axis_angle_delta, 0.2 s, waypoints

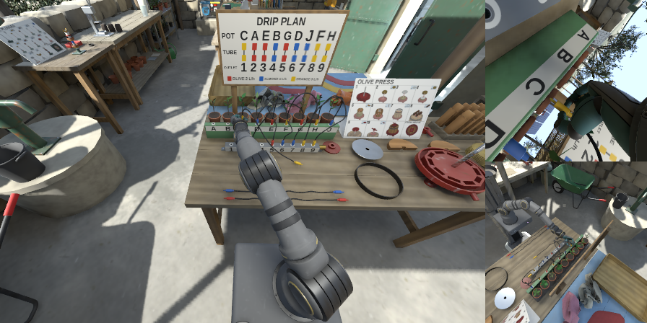R 748 173 971, 85 -49 -19, 49 87 -2, 3, tips 16 28 91, 16 48 92, 6 38 52. Base. Head 1 50. Camera 17 161 1491, 64 1 -77, 2 -100 0

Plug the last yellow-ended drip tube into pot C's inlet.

position: 0.0 0.0 -0.7; rotation: 0.45 0.90 0.01 0.6; gripper: 0.0; thumb: 0.1 0.8 -0.3; index: 0.1 -0.8 -0.4; middle: 0.0 0.0 0.0
base: 0.0 0.0 0.0
